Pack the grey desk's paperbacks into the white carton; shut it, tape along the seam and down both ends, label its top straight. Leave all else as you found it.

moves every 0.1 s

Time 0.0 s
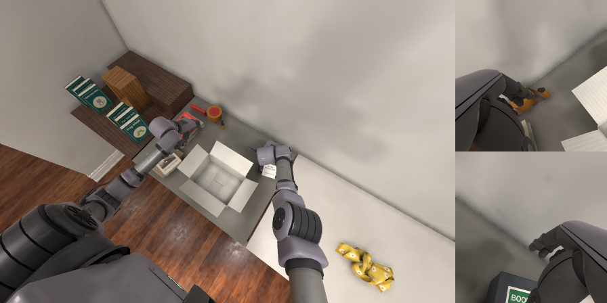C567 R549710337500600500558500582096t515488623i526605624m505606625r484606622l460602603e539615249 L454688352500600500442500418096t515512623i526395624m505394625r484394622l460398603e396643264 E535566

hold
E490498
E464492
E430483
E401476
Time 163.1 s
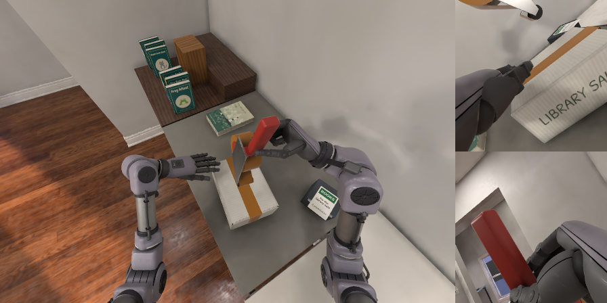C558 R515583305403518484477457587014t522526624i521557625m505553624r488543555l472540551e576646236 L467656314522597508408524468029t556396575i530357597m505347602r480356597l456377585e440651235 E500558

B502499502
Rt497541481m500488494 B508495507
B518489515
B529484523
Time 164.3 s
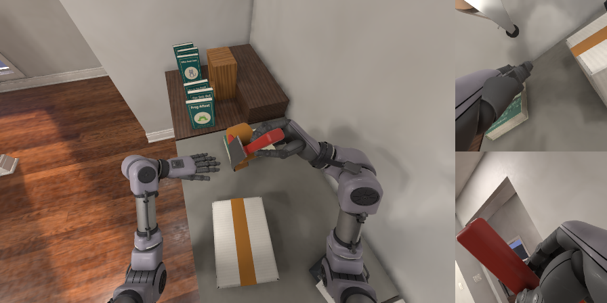C558 R515583305403518484478457587015t513527624i521557625m505558626r488543555l472540551e576646235 L467656314523597508408524468029t556396575i530357597m505347602r480356597l456377585e440651235 E500558

B556471544
B549474538
Rt504540482m500482490 B542477534
B532482526
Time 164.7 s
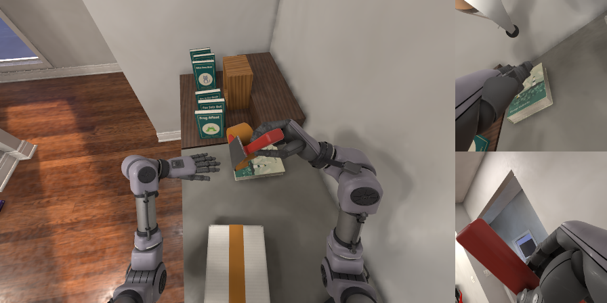C558 R515583305403518484477457587015t513527624i521557625m505558626r488543555l472540551e576647235 L467656315523597508408524468029t556396575i530357597m505347602r480356597l456377585e440651235 E500558

B522488518
B513493510
R499500499501501501500
hold
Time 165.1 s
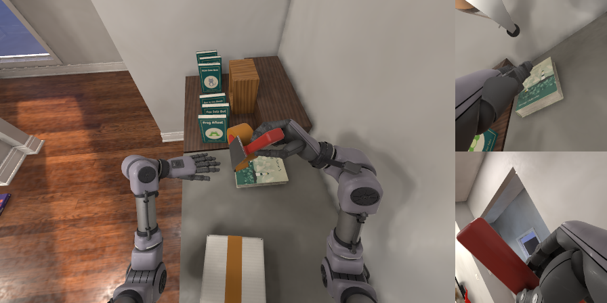C558 R515583305403518484478457587015t514526624i521557625m505557625r488543555l472540551e576647235 L467656314522597508408524468029t556396575i530357597m505347602r480356597l456377585e440651235 E500558

hold
hold
hold
R505506510499505498500
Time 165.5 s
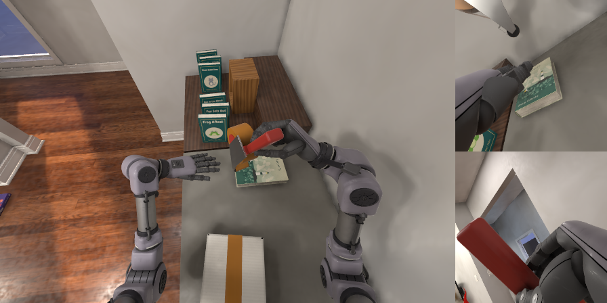C558 R515583305403517485478456587015t514526624i521557625m505557625r488543555l472540551e576647235 L467656314522597508408524468029t556396575i530357597m505347602r480356597l456377585e440651235 E500558

R509515518497510495500
R514521523495514493500
R517523526494516492500
R519523525493517492500
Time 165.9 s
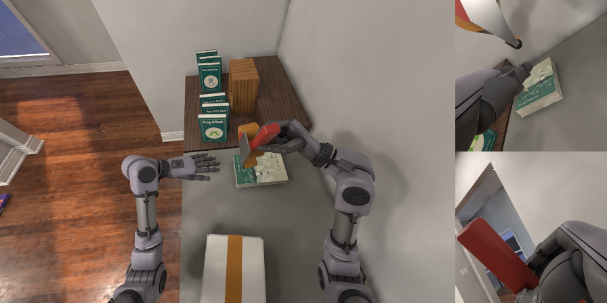C558 R521591314403526500491464593015t514526624i521557625m505557625r488543555l472540551e574648234 L467656314522597508408524468029t556396575i530357597m505347602r480356597l456377585e440651235 E500558

R519523523493517492500
R521523521493518492500
R523522519493518492500
R525521517493518493500t505540482i498475487m500483491
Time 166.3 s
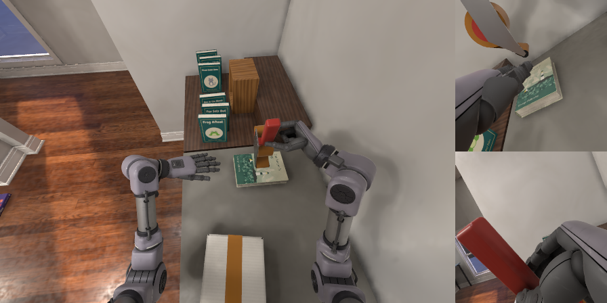C558 R530601323409537520510475596015t514526624i521557625m505557626r488543555l472540551e569650232 L467656314522597508408524468029t556396575i530357597m505347602r480356597l456377585e440651235 E500558

R526521515493518493500
R526520512493517493500
R527520511493518493500
R528519508493518494500
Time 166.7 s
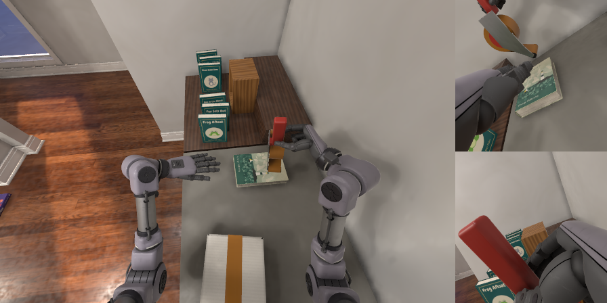C558 R541610329420548536532483593016t515526624i521557625m505557626r488543555l472540551e565651231 L467656314522597508408524468029t556396575i530357597m505347602r480356597l456377585e440651235 E500558

R528518506493518494500
R529517503493518494500
R529517501493518494500
R529516498493518494500
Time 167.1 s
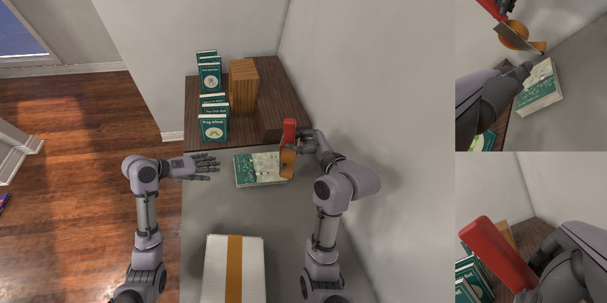C558 R553618331434557549553489584016t515526624i521557625m505557626r488543555l472540551e561652229 L467656314522597508408524468029t556396575i530357597m505347602r480356597l456377585e440651235 E500558

R530515497493519494500
R529513494493519494500
R529512492493519494500
R528511490493519494500
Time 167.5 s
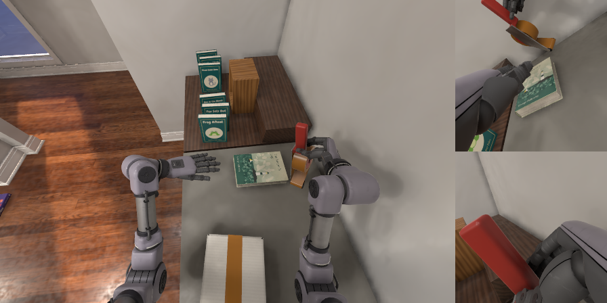C558 R565625329453567557572492569016t514526624i521557625m505558626r488543555l472540551e557653228 L467656314522597508408524468029t556396575i530357597m505347602r480356597l456377585e440651235 E500558

R528510488494519494500
R527508486494519494500
R526507484494519494500
R525506482494519494500
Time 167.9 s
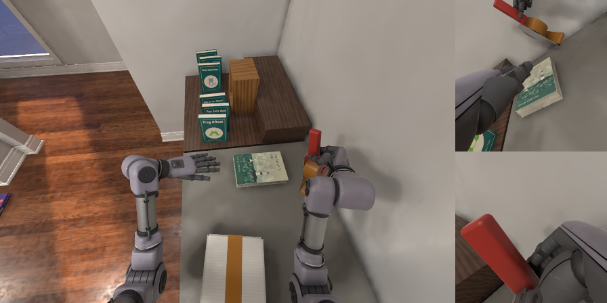C558 R577629324474575561587491548016t514527624i521557625m505558626r488543555l472540551e553654226 L467656314522597508408524468029t556396575i530357597m505347602r480356597l456377585e440651235 E500558

R523505481495519494500
R520507482495517494500t505540482m500481490
R516511484496514495500
R510520490497509497500
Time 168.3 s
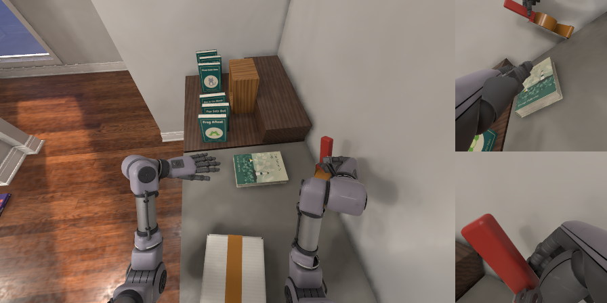C558 R586633316493580560595488528016t514527624i521557625m505558626r488543555l472540551e550654223 L467656314522597508408524468029t556396575i530357597m505347602r480356597l456377585e440651235 E500558

R504529496498505498500
R500530506495501498500
R497526515490500497500
R496523524485500496500
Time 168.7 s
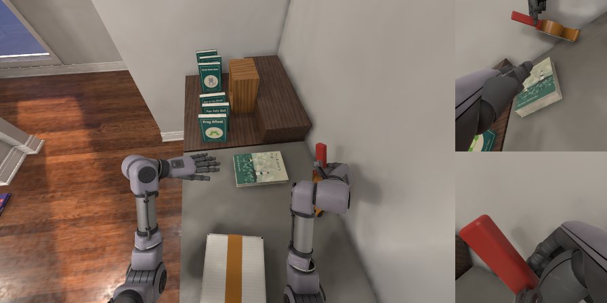C558 R586644318498584554596487525016t515527624i521557625m505558626r488543555l472540551e548655221 L467656314522597508408524468029t556396575i530357597m505347602r480356597l456377585e440651235 E500558

R495522528482500496500
R495522529481500497500
R495524528481500497500
R495526526484499497500
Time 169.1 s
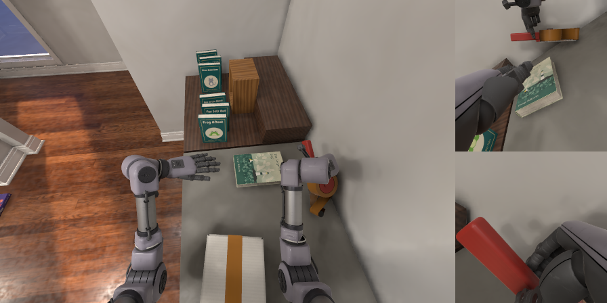C558 R585653327501594533596490528016t514527624i521557625m505558626r488543555l472540551e546650236 L467656314522597508408524468029t556396575i530357597m505347602r480356597l456377585e440651235 E500558

R496527523486499498500
R497530520487499498500
R498530518488500498500
R497532516489500498500
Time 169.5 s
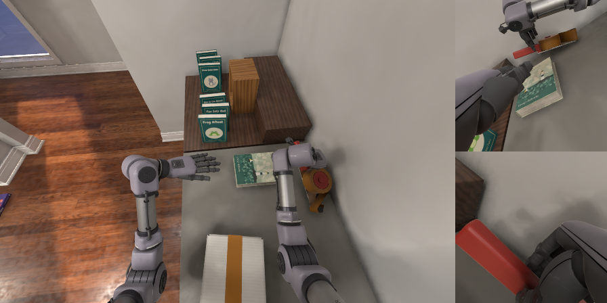C558 R584665336503599513595493531016t514527624i521557625m505557626r488543555l472540551e546644246 L467656314522597508408524468029t556396575i530357597m505347602r480356597l456377585e440651235 E500558

R497533514489499499500
R498530511490499499500
R499525508491499499500
R500515504495500499500
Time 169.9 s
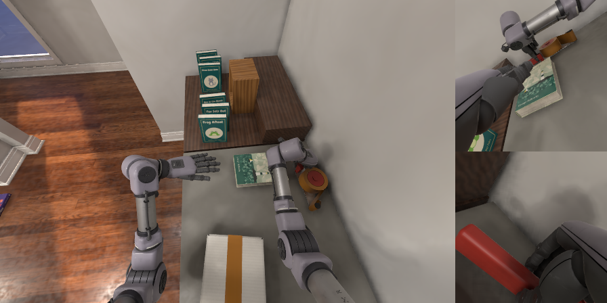C558 R583679341505600495595497532015t515526624i521557625m505556625r488543555l472540551e547639254 L467656314522597508408524468029t556396575i530357597m505347602r480356597l456377585e440651235 E500558

hold
Rt506542481m500485492
hold
R500500500500500500500
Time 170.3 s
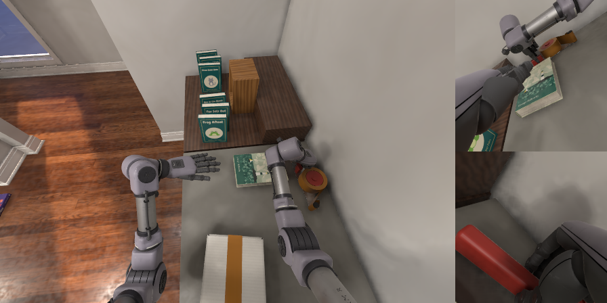C558 R583680341505600493595497532015t515525625i521555625m505555624r488543555l472540551e547638255 L467656314522597508408524468029t556396575i530357597m505347602r480356597l456377585e440651235 E500558

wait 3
Rt504537486i498479490m500487494
Rt502516497i499491497m500495498
Rt500499500i500501500m500499500
Rm500501500
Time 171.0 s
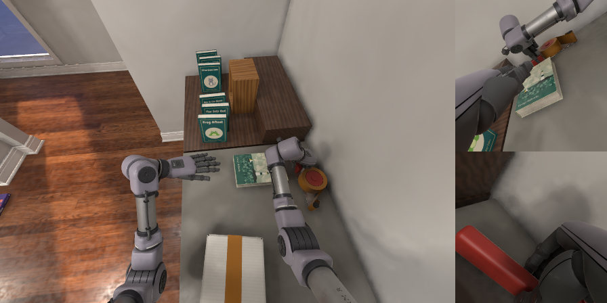C558 R583680341505600493595497532019t515522625i521556625m505556625r488543555l472540551e546638255 L467656314522597508408524468029t556396575i530357597m505347602r480356597l456377585e440651235 E500558

Ri500501500
Rt500501500i500501500m500501500
Rt500499500i500502500m500502500
Rt500497499i501508500m500508500r500499502l500499502
Rt500496499i501512500m500513500r500499505l500499504
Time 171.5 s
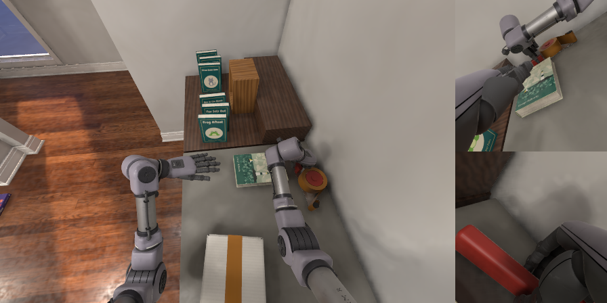C558 R583680341505600493595497532026t515520624i522562625m505562625r488542556l472539552e547638255 L467656314522597508408524468029t556396575i530357597m505347602r480356597l456377585e440651235 E500558

Rt500495499i501513500m500514500r500499505l501498505
Rt500494500i501512500m500512500r500499505l500499505
Rt500496500i501509500m500509500r500499505l500499504
Rt500499500r500499505l500500503
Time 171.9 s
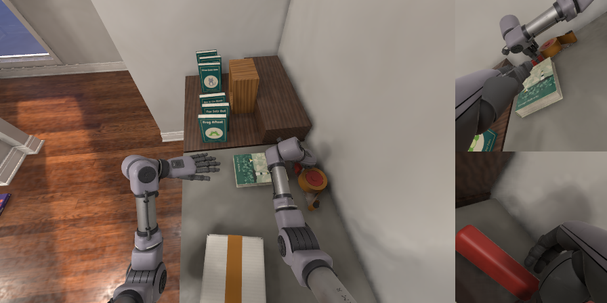C558 R583680341505600493595497532046t515515624i523575625m505575625r489541562l473538558e547638255 L467656314522597508408524468029t556396575i530357597m505347602r480356597l456377585e440651235 E500558

Rt500501500
Rl500500501
R500495500
R500488499500500501500
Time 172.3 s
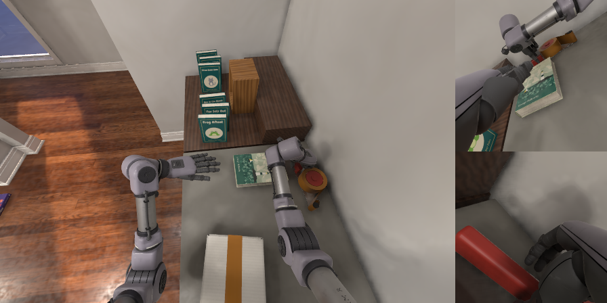C558 R583679341505600493595497532047t515516624i523578625m505578625r489540566l473538559e547638255 L467656314522597508408524468029t556396575i530357597m505347602r480356597l456377585e440651235 E500558

R499480499
R500473500
R500468501
R500464501
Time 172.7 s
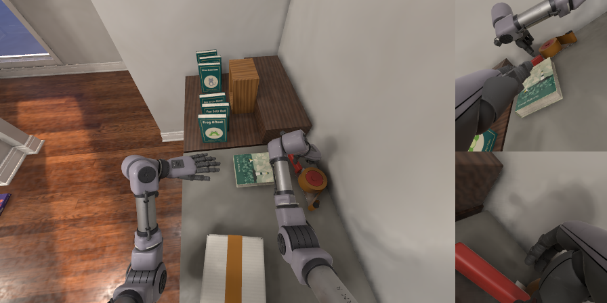C558 R583668341504600493595498532047t515516624i523578625m505578625r489540566l473538559e546637256 L467656314522597508408524468029t556396575i530357597m505347602r480356597l456377585e440651235 E500558

R499466501
R499469501
R500480500
R500492500
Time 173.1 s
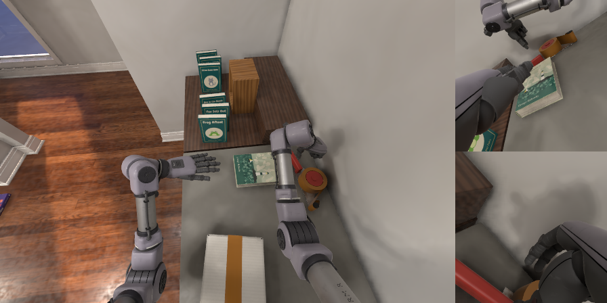C558 R582657341504600493595498532047t515516624i523578625m505578625r489540566l473538559e546634259 L467656314522597508408524468029t556396575i530357597m505347602r480356597l456377585e440651235 E500558

hold
hold
R500500500
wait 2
R500500501
hold
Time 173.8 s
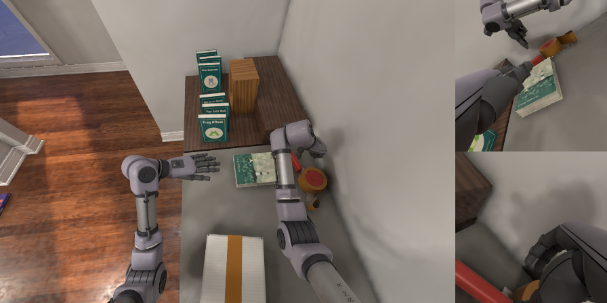C558 R582657341504600493595498532047t515516624i523578625m505578625r489540566l473538559e546634259 L467656314522597508408524468029t556396575i530357597m505347602r480356597l456377585e440651235 E500558

R500499501
hold
hold
Lt501501500i500501501
